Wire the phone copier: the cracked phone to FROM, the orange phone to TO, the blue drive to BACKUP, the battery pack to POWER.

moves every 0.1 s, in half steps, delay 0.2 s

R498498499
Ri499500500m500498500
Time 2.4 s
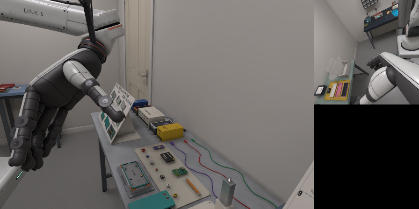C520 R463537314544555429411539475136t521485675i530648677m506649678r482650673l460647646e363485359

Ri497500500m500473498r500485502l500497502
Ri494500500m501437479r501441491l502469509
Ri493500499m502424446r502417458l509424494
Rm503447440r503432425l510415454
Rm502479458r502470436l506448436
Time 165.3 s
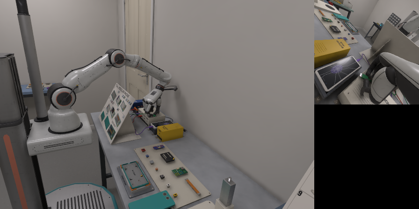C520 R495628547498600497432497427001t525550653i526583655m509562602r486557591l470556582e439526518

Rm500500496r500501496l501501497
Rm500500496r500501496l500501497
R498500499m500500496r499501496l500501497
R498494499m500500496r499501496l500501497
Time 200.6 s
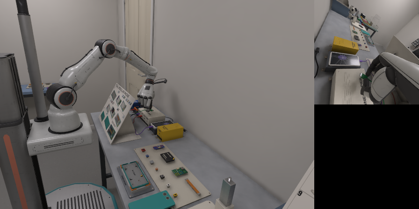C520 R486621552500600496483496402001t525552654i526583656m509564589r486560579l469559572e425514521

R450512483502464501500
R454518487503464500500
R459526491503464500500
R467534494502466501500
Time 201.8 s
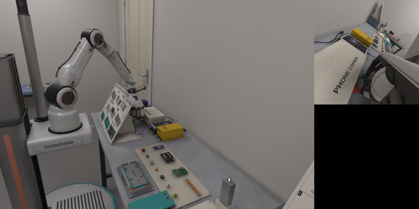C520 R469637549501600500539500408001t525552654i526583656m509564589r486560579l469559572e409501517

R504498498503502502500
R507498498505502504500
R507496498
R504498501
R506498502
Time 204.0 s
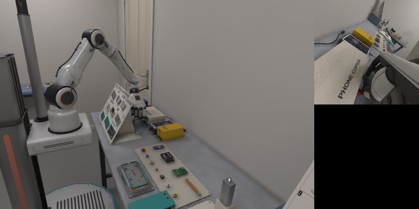C520 R472637550499600504537504407001t524552654i526583656m509564589r485561580l469559572e411502516

hold
hold
R502498501
R499498502
hold
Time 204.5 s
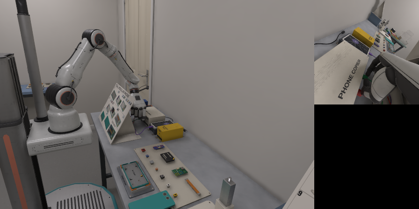C520 R473637550499600504537504407001t524552654i526583656m509564589r485561580l469559572e411502516

hold
hold
R502498501
R503498502
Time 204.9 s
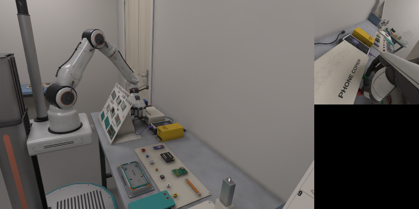C520 R472637550499600504537504407001t525552654i526583656m509564589r485561580l469559572e411501516

R506498502
hold
hold
hold
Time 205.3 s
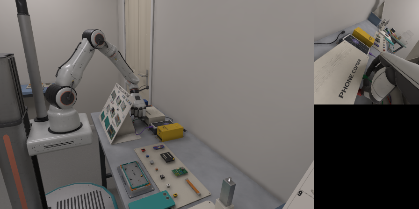C520 R472637550499600504537504407001t524552654i526583656m509564589r485561580l469559572e411502516

R503498502498498499500t504515493i503485492
R503498502496498499500t504516492i503484491
R505498504494500498500t504517492i503483491
R505498504495500496500
R506496505497498498500
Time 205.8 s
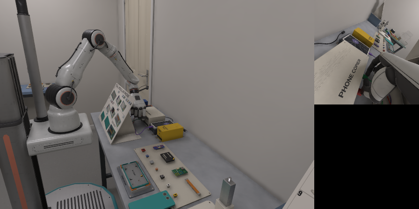C520 R472637550499600502537502407000t525552654i527583656m509564589r485561580l469559572e411502517

R506498505497498498500
R506498505500498500500
hold
R506498505506498502500
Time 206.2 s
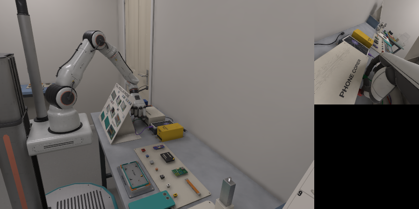C520 R473637550501600499537499407000t525553654i529583657m509564589r485561580l469559572e411503518

R506498505508498503500
hold
hold
R506498505
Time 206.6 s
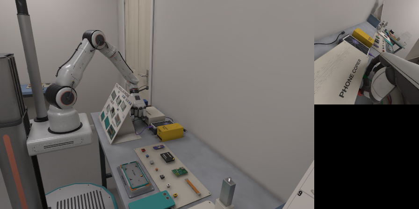C520 R472637550499600502537502407000t525553654i529583657m509564589r485561580l469559572e411502517

hold
Rt503512494i500485492
R505498504t501504498i499495498
R503498502t500499500i501500500
R503498500t500499500i501501500
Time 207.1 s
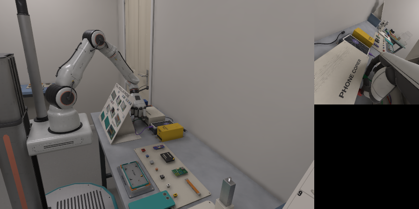C520 R472637550499600502537503407000t525552654i528583657m509564589r485561580l469559572e411502517

R501498498t501498500i501502500
R500498497502500501500t501498500i500502500
R498498496t500497500i500503500
R492498494502496501500
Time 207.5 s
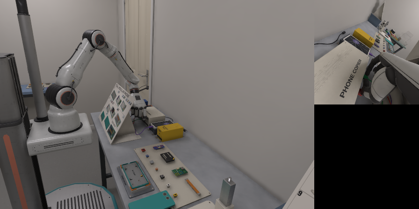C520 R473637551499600503538503407003t525551654i529585657m509564589r485561580l469559572e411502517

R486498492502494501500t500497500i499501500m500498506r500497504l501498505
R485500490500494500500t500498500i498500499m500499508r501496505l500498504
R488502493500494500500i497500499m500499508r501498508l500497508
R492502494m500500509r501499505l500499505
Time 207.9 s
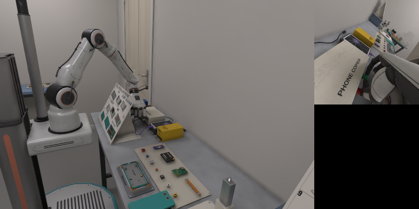C520 R471637550498600504540504408007t525548654i528588657m509563590r485560581l469559573e410501515

R495500496t499499500m500499508r500500504l501500504
Rr499500503l501500502
R500500497m500500503r499500503l501500502
Rr500500503l500500502
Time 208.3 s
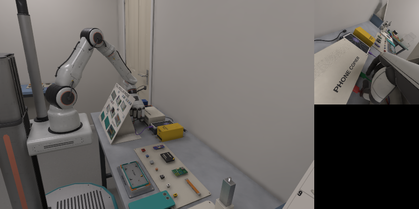C520 R470638549498600504542504409008t525546654i526588656m509562603r487557588l469556580e409500515

Rr500500503l501500502
Rt500503500i499498500l501499502
Rt500505500i500496500
R498500499i500496500r500500501
